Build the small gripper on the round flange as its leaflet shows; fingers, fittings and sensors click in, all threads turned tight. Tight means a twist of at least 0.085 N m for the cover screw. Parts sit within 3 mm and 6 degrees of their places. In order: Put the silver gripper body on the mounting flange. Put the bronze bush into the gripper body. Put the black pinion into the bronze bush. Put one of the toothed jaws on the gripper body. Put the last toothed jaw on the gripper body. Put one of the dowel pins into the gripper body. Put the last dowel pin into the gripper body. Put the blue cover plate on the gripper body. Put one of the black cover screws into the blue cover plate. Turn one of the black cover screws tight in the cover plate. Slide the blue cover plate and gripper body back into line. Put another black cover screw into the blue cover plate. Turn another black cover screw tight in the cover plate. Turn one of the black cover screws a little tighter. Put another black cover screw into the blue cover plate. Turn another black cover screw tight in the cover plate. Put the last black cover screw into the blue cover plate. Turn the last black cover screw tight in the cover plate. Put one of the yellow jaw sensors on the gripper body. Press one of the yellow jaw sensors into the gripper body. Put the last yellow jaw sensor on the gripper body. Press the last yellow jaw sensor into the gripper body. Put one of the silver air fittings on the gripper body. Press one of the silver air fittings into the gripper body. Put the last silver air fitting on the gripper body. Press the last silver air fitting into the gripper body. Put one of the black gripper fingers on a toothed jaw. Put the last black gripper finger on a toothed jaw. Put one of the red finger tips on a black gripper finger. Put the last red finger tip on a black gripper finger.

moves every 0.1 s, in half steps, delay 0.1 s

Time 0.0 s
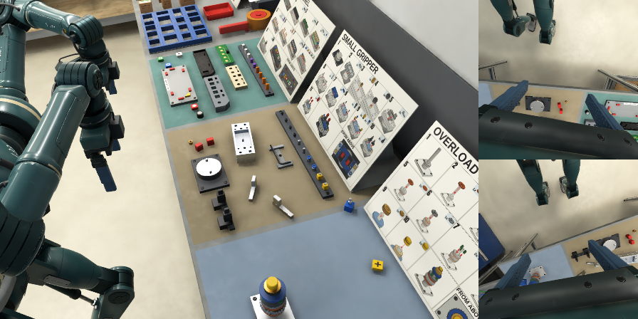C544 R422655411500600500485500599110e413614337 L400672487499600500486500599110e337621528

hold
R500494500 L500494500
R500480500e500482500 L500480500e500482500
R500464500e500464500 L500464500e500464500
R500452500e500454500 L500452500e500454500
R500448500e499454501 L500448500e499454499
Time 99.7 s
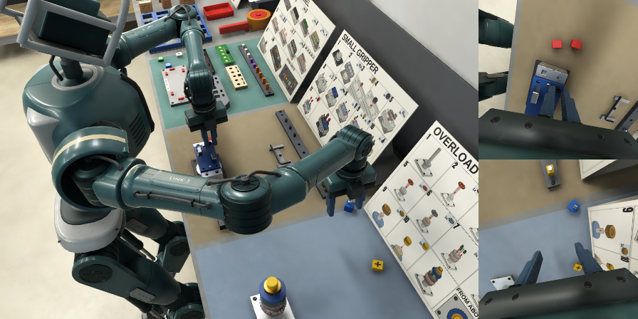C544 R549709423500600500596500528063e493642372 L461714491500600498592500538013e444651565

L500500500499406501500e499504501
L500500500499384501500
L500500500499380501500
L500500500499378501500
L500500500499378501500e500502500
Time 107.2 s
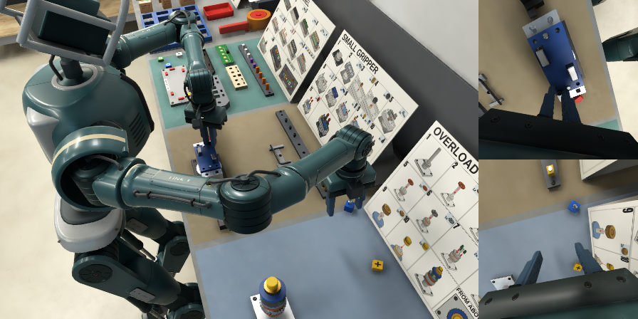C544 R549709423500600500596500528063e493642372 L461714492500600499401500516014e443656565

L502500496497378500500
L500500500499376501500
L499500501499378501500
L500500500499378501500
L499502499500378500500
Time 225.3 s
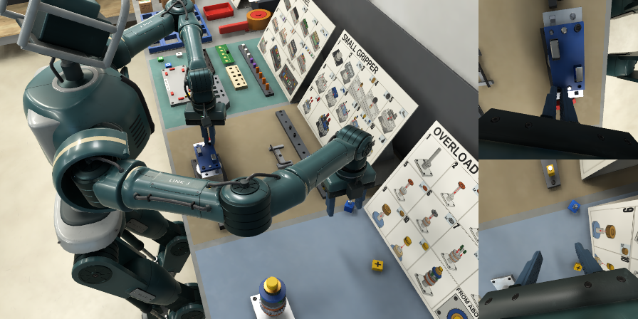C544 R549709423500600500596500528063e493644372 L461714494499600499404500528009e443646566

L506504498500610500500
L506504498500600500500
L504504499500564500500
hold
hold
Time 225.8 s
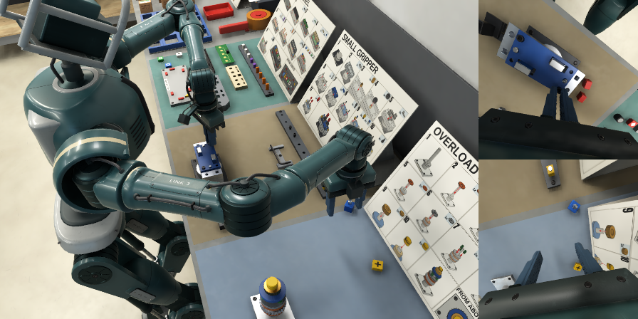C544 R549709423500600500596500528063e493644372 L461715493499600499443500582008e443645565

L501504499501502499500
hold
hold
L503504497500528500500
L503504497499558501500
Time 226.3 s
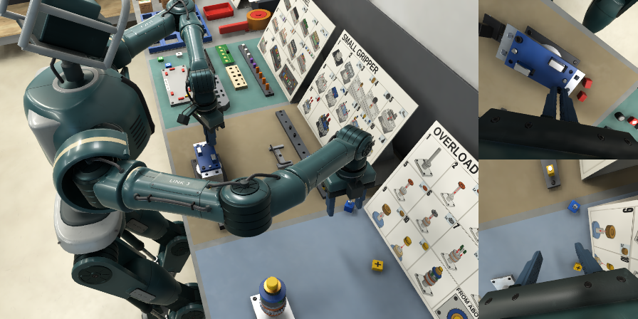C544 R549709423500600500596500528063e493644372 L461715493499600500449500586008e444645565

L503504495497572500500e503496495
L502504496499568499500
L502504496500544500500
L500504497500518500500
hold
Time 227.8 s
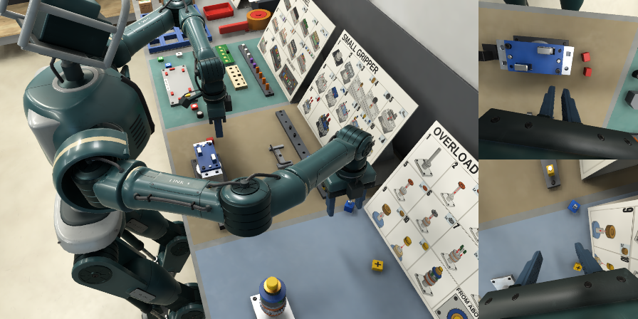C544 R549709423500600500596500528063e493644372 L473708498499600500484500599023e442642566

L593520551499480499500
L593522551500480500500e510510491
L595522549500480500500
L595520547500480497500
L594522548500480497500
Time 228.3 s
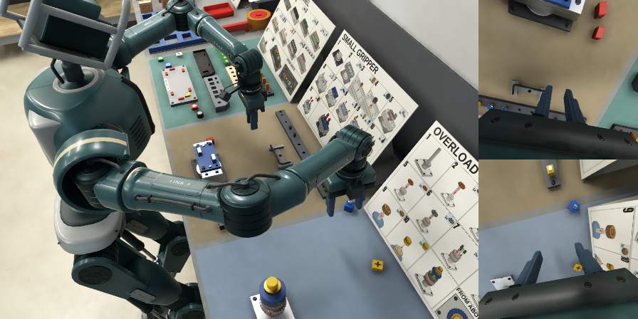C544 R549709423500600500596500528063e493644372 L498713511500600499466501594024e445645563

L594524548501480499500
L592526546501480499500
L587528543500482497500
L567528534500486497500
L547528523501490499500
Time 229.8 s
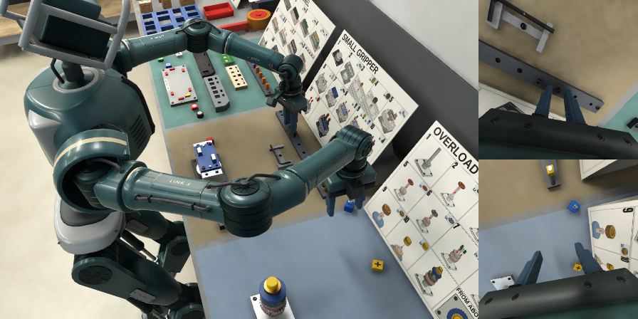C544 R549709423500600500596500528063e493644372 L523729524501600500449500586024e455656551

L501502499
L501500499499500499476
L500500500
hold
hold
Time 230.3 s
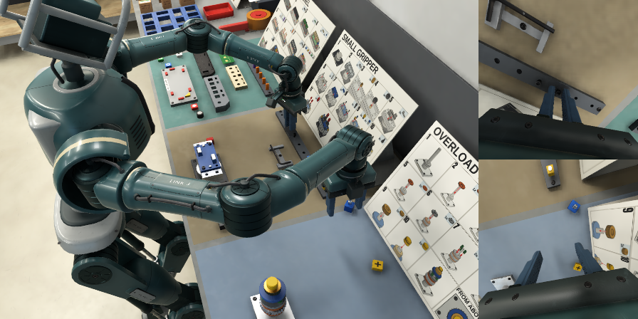C544 R549709423500600500596500528063e493644372 L523729524501600499449501586009e455657551

hold
hold
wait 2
L499476499500498500500
L493450493500494500500
L473428473500478500500
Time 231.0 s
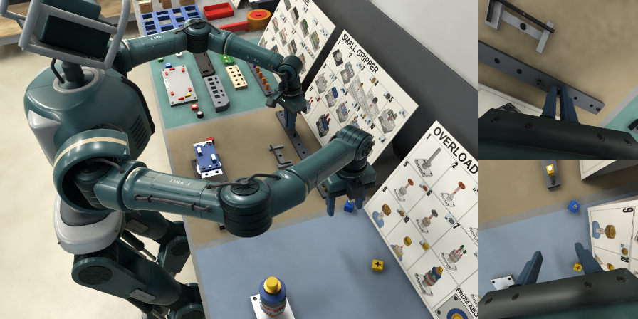C544 R549709423500600500596500528063e493644372 L523726524502600499448501586009e454654552

L449426452501460501500
L428440431501444501500
L416462417499432501500
L407474411499426501500
L406478410499424501500
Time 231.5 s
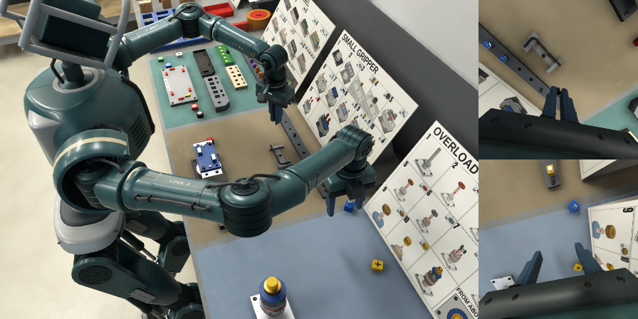C544 R549709423500600500596500528063e493644372 L507711508501600500416501554009e450645558

L406480407499424501500e506470486
L406480407499424501500e513472478
L406480407499424501500e517474471
L406480407497424503500
L408486408497426503500
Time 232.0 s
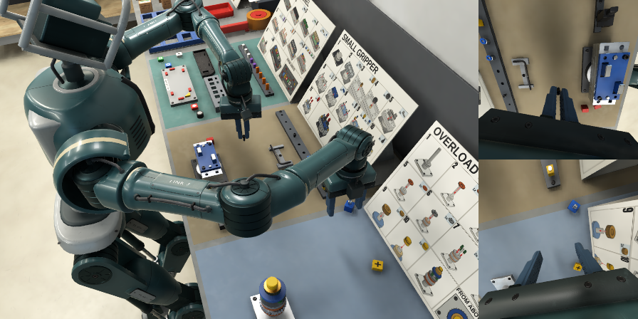C544 R549709423500600500596500528063e493644372 L482705484500600500401500488009e454638551

L416496417499432501500
L445520447499454501500
L477538477499480501500
L495530494499494501500
L499512499
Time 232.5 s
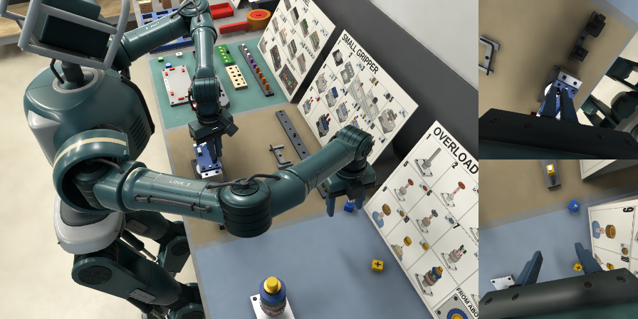C544 R549709423500600500596500528063e493644372 L467709470499600499414499450009e458639543

hold
hold
L500502500503500497500
L500506500504500496500
L500512500
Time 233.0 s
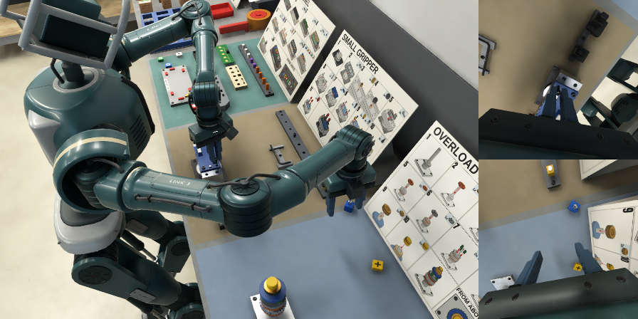C544 R549709423500600500596500528063e493644372 L467710470500600500414500449009e459638542

L500516500
L500520500
L500518500
L500512500
hold
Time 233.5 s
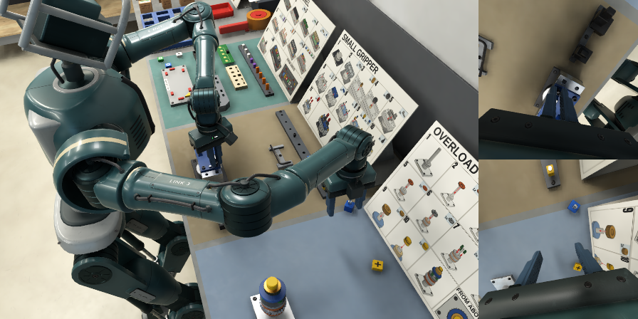C544 R549709423500600500596500528063e493644372 L467714470501600501414501449009e459641542

hold
L500502500500528500500
L500502500500558500500
L500502500499572499500e497494503
L500502500499568499510
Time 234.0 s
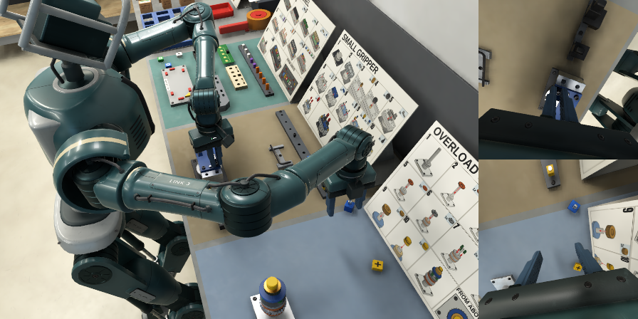C544 R549709423500600500596500528063e493644372 L467714470501600500404501473009e459640542

L500502500500544500505
hold
hold
L500498500
L500492500500500503500
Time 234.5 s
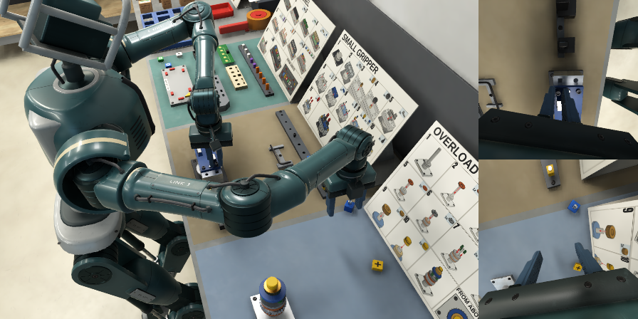C544 R549709423500600500596500528063e493644372 L467714470502600499400502499013e459640543

L500486500500500506487
L500488500
hold
hold
hold
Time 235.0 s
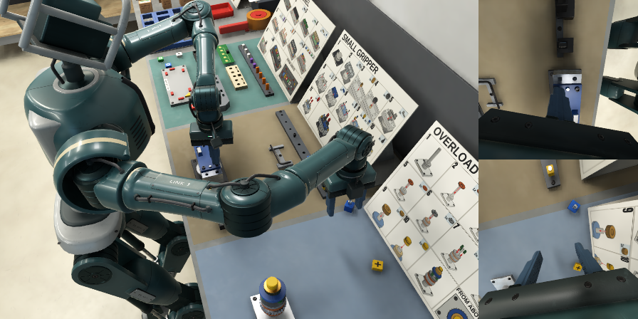C544 R549709423500600500596500528063e493644372 L467712470499600499400499499000e459639543

L500506500
L501512499500508500500
L501512499500546500500
L501508499500586500500
L501508499500608500500
L501508499500614500500
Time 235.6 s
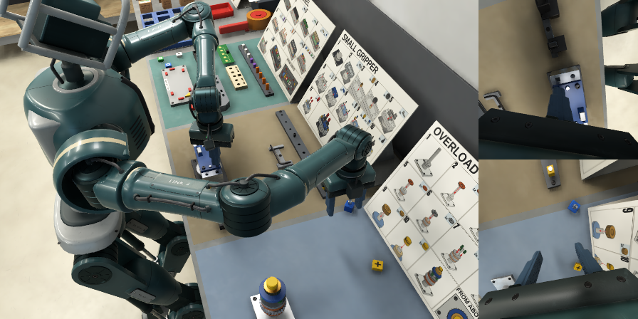C544 R548709423500600500596500528063e493644372 L466713470499600500408499539000e459641543

L501508499500616500500
L501508499500614500500
L501508499500614500500e501504499
L503508497499614501500e502500496
L503508497499614501500
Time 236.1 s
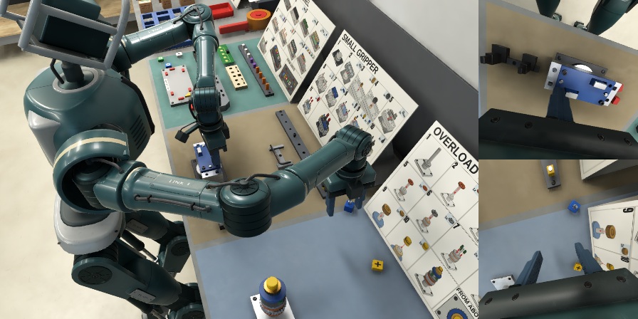C544 R548709423500600500596500528063e493644372 L466713470499600500476500597000e459642543

L503508497500614500500
L502508496499614499500
L502508496499614499500
L502508496499614501500
L500508497500606500500
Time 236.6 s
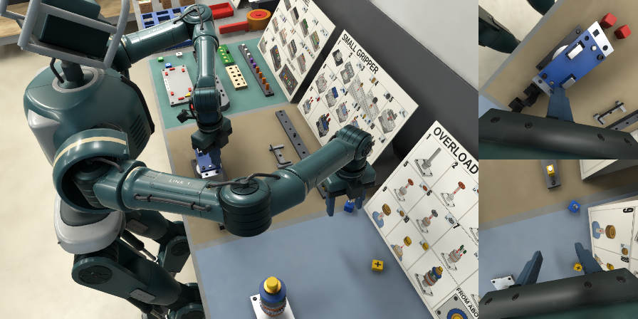C544 R548709423500600500596500528063e493644372 L467713470499600500571501571000e459642543

L500508497500568500500
L500506497500528500500
hold
hold
L500502497
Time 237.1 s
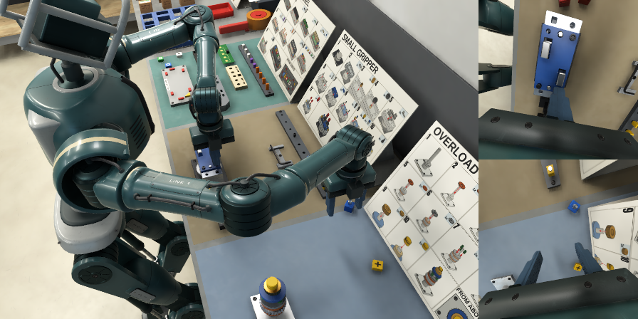C544 R549709423500600500596500528063e493644372 L467713470499600500596501527000e459643543

L500496497497492500500
L501496499497450500500e497490503
L501498501500406500500
L500500500500384500500
L500500500500378500500
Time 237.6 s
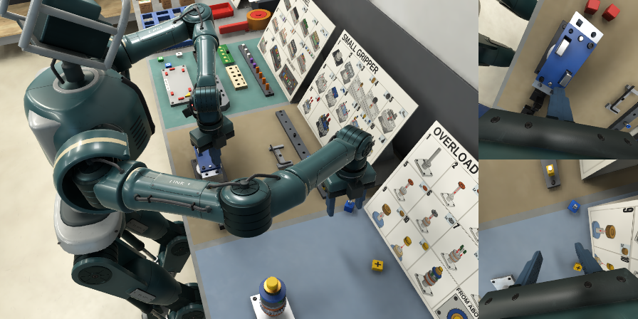C544 R549709423500600500596500528063e493644372 L467712470499600499567501574000e459642543

L500500500500376500500
L500500500500378500500
L500500500500378500500e500492497
L500500500500378500500
L500500500500378500500
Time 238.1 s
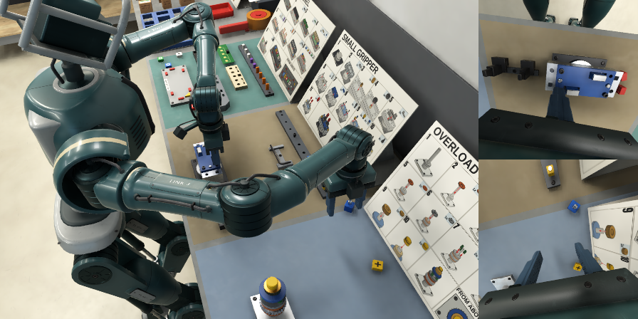C544 R549709423500600500596500528063e493644372 L467712470499600500463500593000e459640543

L500500500500378500500
L500500500499378499500e499490499
L500500500499380499500
L500500500500380500500
L500500500500378500500
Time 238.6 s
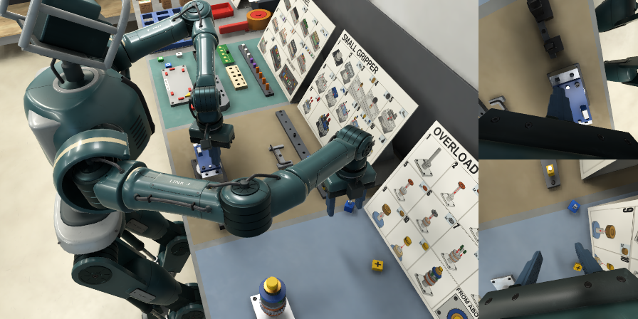C544 R549709423500600500596500528063e493644372 L467712470499600499400499508000e459639542

L500500500500378500500
L499500501500378500500e499490499
L500500500500378500500
L499500499500378500500
L499500499500378500500
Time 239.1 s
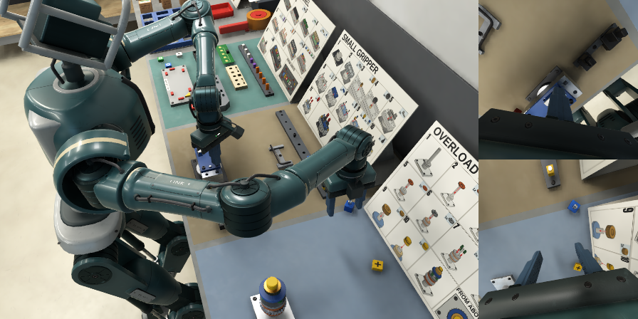C544 R549709423500600500596500528063e493644372 L467712470499600500440499420000e459638542

L500500500500378500500e499486499
L500500500499378499500
L500500500500378500500
L500500500500378500500
L501500499500378500500
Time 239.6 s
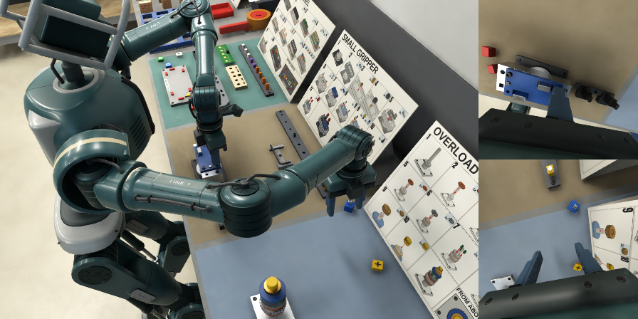C544 R549709423500600500596500528063e493644372 L467712470499600499555500416000e459635541

L499500499500378500500
L500500500500386500500e499486496
L500506500500428500500
L500510500500480500500
L500508500500546500500
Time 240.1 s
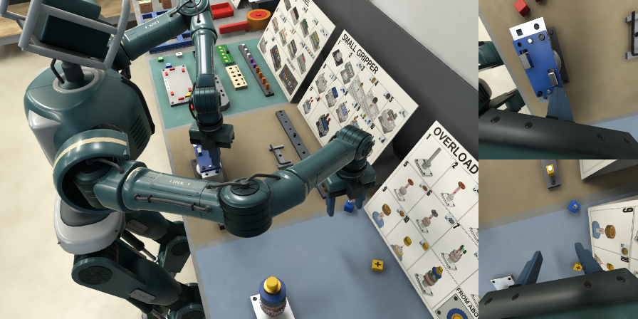C544 R549709423500600500596500528063e493644372 L467713470499600500597500476000e459633540

L500506500500594500500
L500506500500618500500
L501508501500624500500
L503508500500624500500e501508501
L503506500500624500500
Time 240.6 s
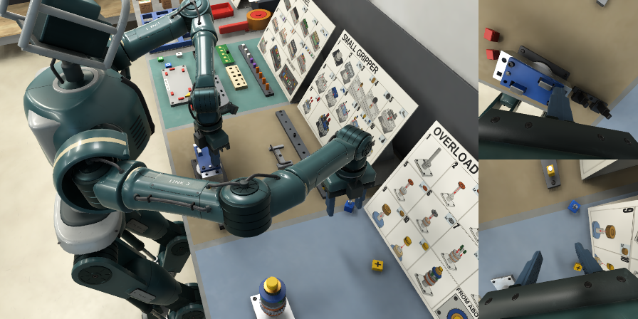C544 R548709423500600500596500528063e493644372 L466713470499600500534500406000e459635541

L503506500500624500500
L504508499500624500500
L504508499500624500500
L503508497499624499500
L503508497499622499500
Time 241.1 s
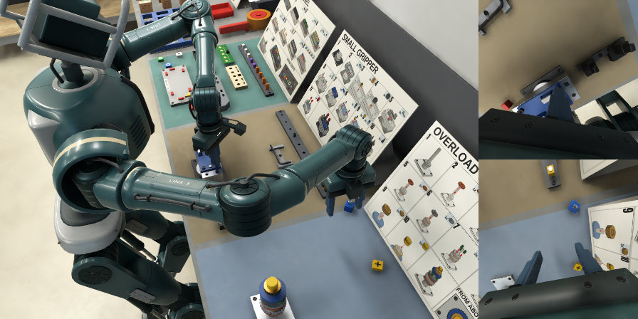C544 R548709423500600500596500528063e493644372 L466713470499600500431499428000e459638542

L501508499500624500500e501508499
L501508499500624500500e500504503
L501508499499624501500e500506503
L503508497499624501500
L503508497500624500500
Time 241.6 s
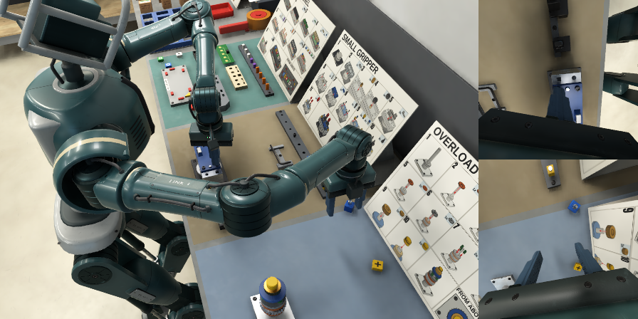C544 R548709423500600500596500528063e493644372 L466713470499600500404499529000e459639542

L503508497500624500500
L503508497500624500500
L503508497499624501500
L501508499499624501500e500504503
L501508499499624499500
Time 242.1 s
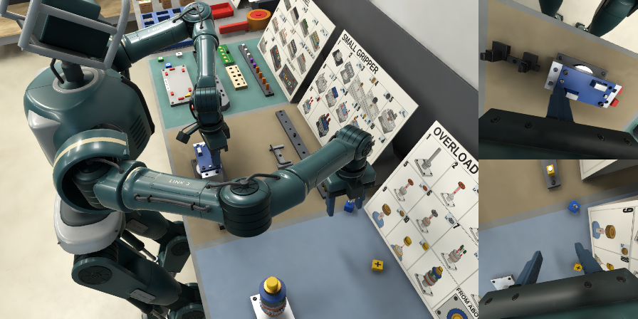C544 R548709423500600500596500528063e493644372 L467713470499600500484500599000e459640543

L501508499499624499500
L502508496500624500500
L502508496500624500500
L500508497500624500500
L500508497500616500500e501504499
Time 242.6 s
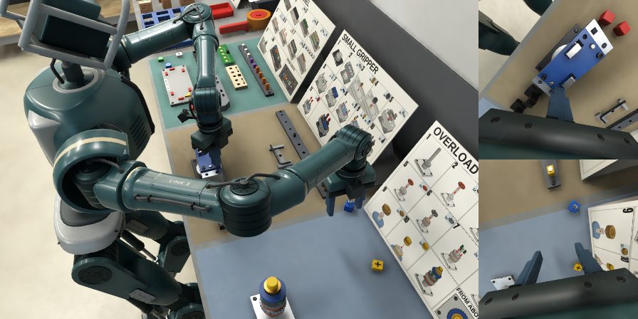C544 R548709423500600500596500528063e493644372 L467713470499600500581501559000e459642543

L501508499500574500500e502500496
L500508497499530501500
hold
hold
L500502497
L500496497499492499500
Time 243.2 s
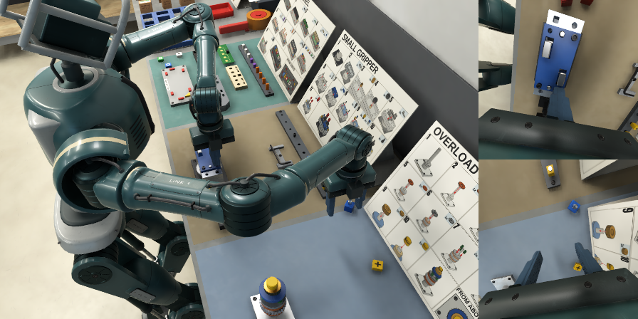C544 R549709423500600500596500528063e493644372 L467713470499600500596501529000e459641543

L501496499499452499500
L501496501500408500500
L501500501500384500500
L500500500500378500500e500494497
L500500500500378500500
